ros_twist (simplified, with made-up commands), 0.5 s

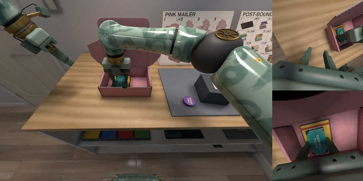R 564 82 889, 5 1 -100, -1 -100 -1, 53. L 559 285 1005, 21 -31 -93, -57 -81 14, 40. Base. Head 0 49. Camera 221 0 1206, 66 0 -75, 0 -100 0

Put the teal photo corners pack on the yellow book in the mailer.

right_twist: {linear: {x: 0.000, y: 0.000, z: 0.000}, angular: {x: 0.00, y: 0.00, z: 0.00}}
right_gripper: {position: 0.063}
left_twist: {linear: {x: 0.000, y: 0.000, z: 0.000}, angular: {x: 0.00, y: 0.00, z: 0.00}}
left_gripper: {position: 0.040}
cmd_vel: {linear: {x: 0.000, y: 0.000}, angular: {z: 0.000}}
head: {pan: 0.00, tilt: 0.00}
